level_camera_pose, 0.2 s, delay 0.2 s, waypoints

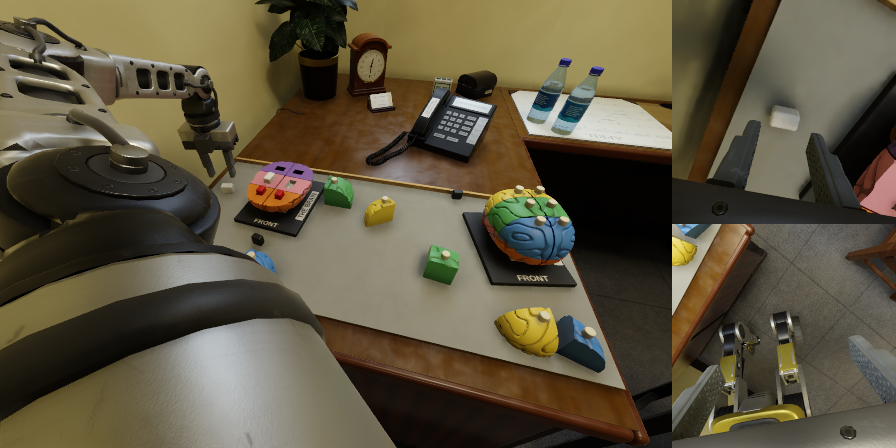R 307 128 -64, 0 100 0, 58 0 -81, 110. L -284 407 593, 0 100 0, 100 0 -2, 42. Base. Head 54 45. Camera 1231, 0 71 71, 100 0 0
R577532234500600500558500419110 L429602398500600500600500498042 B500500500 E500500

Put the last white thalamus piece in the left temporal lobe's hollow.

L429611398 B499500500
